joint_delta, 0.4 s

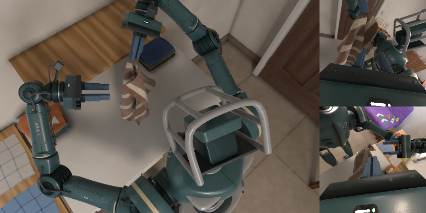R joints 108 18 -49 64 136 -106 -82, 393 -26 1300, -39 69 -61, 45 72 53, 4. L joints 86 36 -44 81 -26 96 -29, 384 106 1243, -55 -80 -23, -82 47 32, 37. Torso joints 323. Base. Camera 2 221 1891, 32 -29 -90, -66 -75 1

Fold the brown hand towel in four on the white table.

R501492501485502486488496 L504477496485514497512500 B500500500
